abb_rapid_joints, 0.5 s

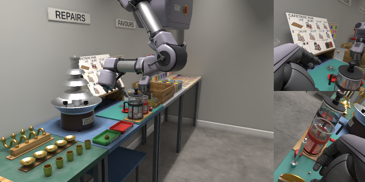R joints 3 26 79 59 -98 -99, 325 -372 112, -15 -5 -99, -13 99 -3, 15, tips 15 32 124, 22 62 125, 5 62 125, -11 40 66, -27 38 59. L joints -45 6 131 68 -55 -30, 200 82 241, -6 -73 -68, -92 31 -25, 96, tips 15 10 124, 26 -103 125, 5 -104 125, -16 -104 121, -39 -101 104. Torso joints 648. Base. Camera -552 973 513, 57 -79 -23, -81 -59 1
T_ROB_R: MoveAbsJ [3.4,25.9,78.8,59.2,-98.3,-98.6], vmax, fine, tool0;
T_ROB_R: g_MoveTo 14.7;
T_ROB_R: Set_thumb [15.1,32.3,124.4];
T_ROB_R: Set_index [21.8,62.3,125.4];
T_ROB_R: Set_middle [5.0,61.6,125.1];
T_ROB_R: Set_ring [-11.3,40.0,66.1];
T_ROB_R: Set_little [-27.1,37.7,59.1];
T_ROB_L: MoveAbsJ [-45.0,5.6,130.9,68.5,-54.7,-29.7], vmax, fine, tool0;
T_ROB_L: g_MoveTo 96.0;
T_ROB_L: Set_thumb [15.1,10.0,123.7];
T_ROB_L: Set_index [25.6,-102.7,125.4];
T_ROB_L: Set_middle [5.0,-104.4,125.2];
T_ROB_L: Set_ring [-16.0,-104.5,121.5];
T_ROB_L: Set_little [-39.4,-100.7,103.9];
Set_torso [647.7];
Set_base [0.0,0.0,0.0];

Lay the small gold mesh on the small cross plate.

T_ROB_R: MoveAbsJ [2.5,27.0,78.0,60.9,-100.3,-101.6], vmax, fine, tool0;
T_ROB_R: g_MoveTo 16.2;
T_ROB_R: Set_thumb [15.5,30.9,124.3];
T_ROB_R: Set_index [22.0,62.9,125.4];
T_ROB_R: Set_middle [5.0,62.9,125.2];
T_ROB_R: Set_ring [-11.3,40.0,65.5];
T_ROB_R: Set_little [-27.3,37.7,59.2];
T_ROB_L: MoveAbsJ [-45.0,5.4,131.0,68.2,-54.8,-29.5], vmax, fine, tool0;
T_ROB_L: Set_thumb [15.0,9.9,124.0];
T_ROB_L: Set_index [25.7,-104.3,125.2];
T_ROB_L: Set_middle [5.0,-104.2,125.3];
T_ROB_L: Set_little [-40.0,-100.7,103.9];
Set_base [-0.1,0.1,0.0];
